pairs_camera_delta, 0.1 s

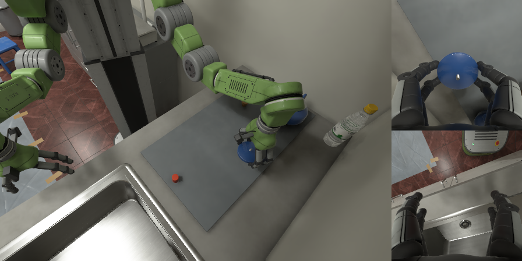R -460 133 564, -5 55 83, 91 -31 26, 126, tips 18 -74 147, 18 74 147, -18 74 147, -18 -74 147. L 185 72 633, -5 57 82, -30 -79 53, 69, tips 19 45 147, 18 -40 146, -18 -39 146, -18 42 147. Base. Camera 652, 5 -56 -83

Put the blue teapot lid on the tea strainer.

R: position x=+0 y=+0 z=+0 rotation rx=-0.1 ry=+0.0 rz=+0.0 | L: position x=+44 y=-44 z=+11 rotation rx=+0.7 ry=+0.0 rz=+0.0 grip=-15 thumb thumb_x=+0 thumb_y=-5 thumb_z=-1 index index_x=+0 index_y=+13 index_z=-2 middle middle_x=+0 middle_y=+11 middle_z=-2 ring ring_x=+0 ring_y=-16 ring_z=-2 | base forward=+0 left=+0 turn_left=+0.0
